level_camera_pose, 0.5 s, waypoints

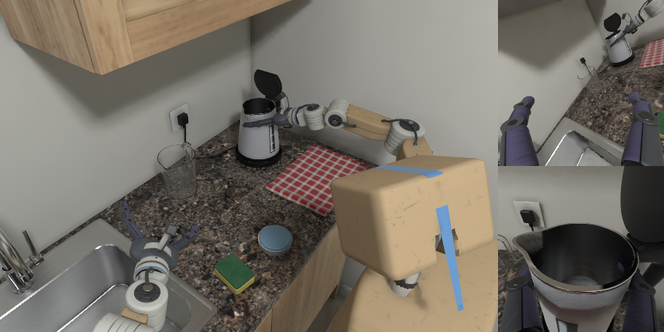R 27 662 1116, -75 33 58, 61 -1 79, 120, tips 0 -69 148, 0 67 147. L -199 571 538, -12 17 98, 87 49 2, 126, tips 0 81 142, 0 -81 143. Camera 829, -1 62 78, 100 1 0
R507665529425533558561499579120t500500500i500500500 L450643385488517598587549502126t500500500i500500500

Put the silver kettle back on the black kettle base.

R507666529426533558561498579126t500489495i500512496 L450643384488517598587549502126i500500499
